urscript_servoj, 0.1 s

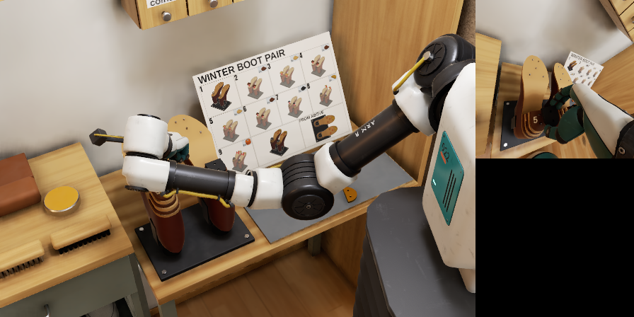R joints 37 3 71 -37 -111 87, 511 -362 1010, 0 0 -100, -20 -98 0, 41, tips 14 18 124, 24 74 125, 6 74 125, -10 41 61, -21 40 55. Torso joints 459. Base. Camera 368 581 1912, -1 -73 -68, -100 6 -4
servoj([0.6442, 0.0550, 1.2422, -0.6400, -1.9341, 1.5206])
rq_move(146)
set_thumb([0.014, 0.018, 0.124])
set_index([0.024, 0.074, 0.125])
set_middle([0.006, 0.074, 0.125])
set_ring([-0.010, 0.041, 0.061])
set_little([-0.021, 0.040, 0.055])
set_torso([0.459])
set_base([0.000, 0.000, 0.0000])

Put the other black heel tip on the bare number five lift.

servoj([0.7080, 0.0433, 1.0948, -0.6301, -1.9317, 1.6590])
rq_move(186)
set_thumb([0.015, 0.023, 0.124])
set_index([0.024, 0.071, 0.125])
set_middle([0.006, 0.073, 0.125])
set_base([0.000, 0.000, -0.0002])
